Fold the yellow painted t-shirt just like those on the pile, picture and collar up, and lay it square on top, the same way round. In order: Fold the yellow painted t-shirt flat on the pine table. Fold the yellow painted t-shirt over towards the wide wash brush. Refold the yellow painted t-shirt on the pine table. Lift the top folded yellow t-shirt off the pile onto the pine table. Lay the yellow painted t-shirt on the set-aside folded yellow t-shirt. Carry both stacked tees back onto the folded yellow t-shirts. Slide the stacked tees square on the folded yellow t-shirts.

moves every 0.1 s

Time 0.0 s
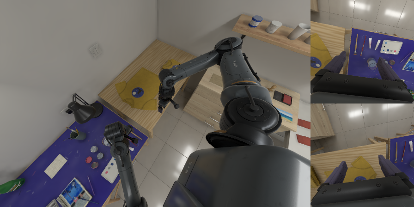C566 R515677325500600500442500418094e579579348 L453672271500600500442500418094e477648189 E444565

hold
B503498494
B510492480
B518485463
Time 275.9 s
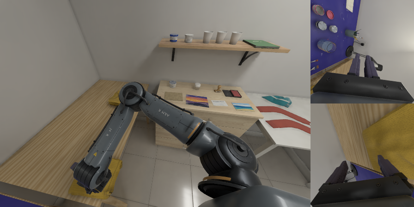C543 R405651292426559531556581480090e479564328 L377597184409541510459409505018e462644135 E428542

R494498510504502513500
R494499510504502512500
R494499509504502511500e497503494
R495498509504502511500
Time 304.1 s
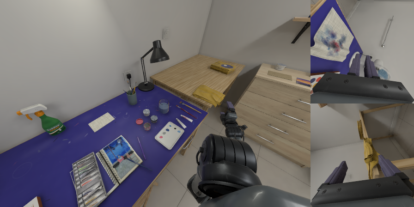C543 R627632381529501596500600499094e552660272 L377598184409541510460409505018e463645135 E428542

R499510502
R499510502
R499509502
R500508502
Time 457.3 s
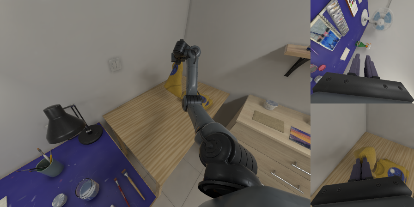C543 R544578454514564575599492489007e551599357 L377597184409541510459409505018e463645136 E428542

R486502502500495500500
R487502502500495500500
R488502503500495500500
R489501503500495500500
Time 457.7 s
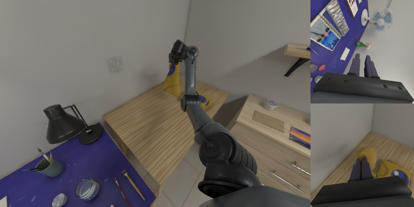C543 R538579455508564576600491497007e549599357 L377597184409541510460409505018e463645136 E428542

R490501502500495500500
R490501501500495500500
R490501501500496500500
R491501502500496500500
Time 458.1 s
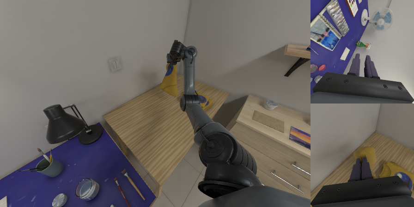C543 R534579456503564576600491504007e548599358 L377597184409541510460409505018e463645136 E428542

R492501502500496500500
R493501502500496500500
R493501501500497500500
R493501501501497500500
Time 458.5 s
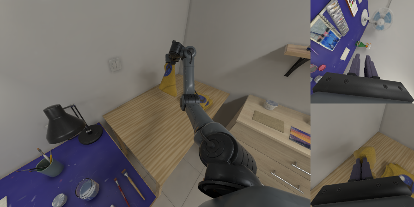C543 R531580457499564576599491509007e548598358 L377597184409541510459409505018e463645136 E428542

hold
R499500500500499500500
R500499500
hold
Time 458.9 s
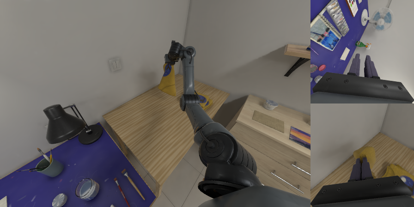C543 R529580457497564577599491511007e548598358 L377597184409541510459409505018e463645136 E428542

hold
hold
hold
hold
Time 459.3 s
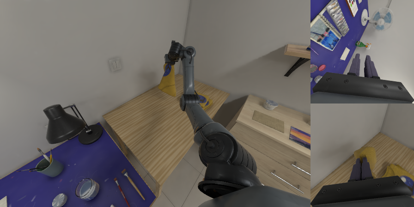C543 R529580457497564577599491511007e548598358 L377597184409541510459409505018e463645136 E428542

hold
hold
hold
hold
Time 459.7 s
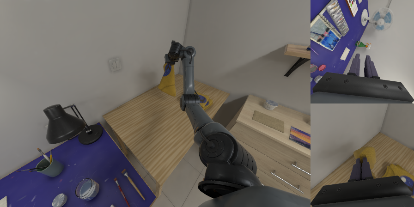C543 R529580457497564577599491511007e548598358 L377597184409541510459409505018e463645136 E428542

hold
hold
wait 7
B498501500
B491505500
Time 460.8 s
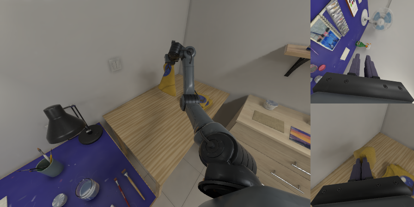C543 R529580457497564577599491511007e548598358 L377597184409541510460409504018e463645136 E428542

B481510500
B471514500
B462519500
B454523500
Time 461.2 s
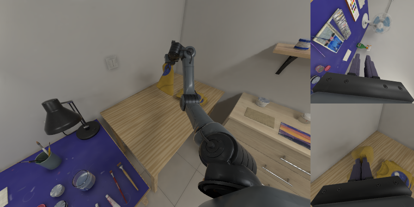C543 R529580457497564577599491511007e546598360 L377597184409541510460409504018e461645137 E428542

B449525500
B446527501
B443528501
B442529500
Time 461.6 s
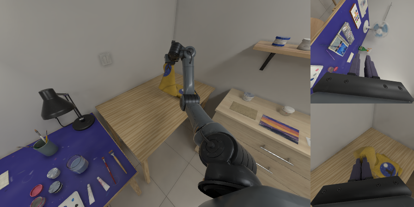C543 R529580457497564577599491511007e545598360 L377597184409541510460409505018e460645138 E428542

B444528500
B448526500
B452524500
B458521500
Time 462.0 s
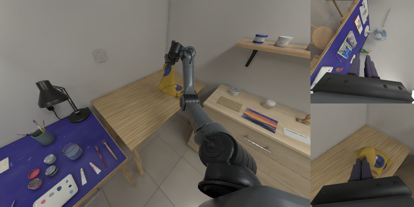C543 R530580457497564577599491511007e546598360 L377597184409541510459409505018e461645138 E428542

B466517500
B475512500
B484508500
hold
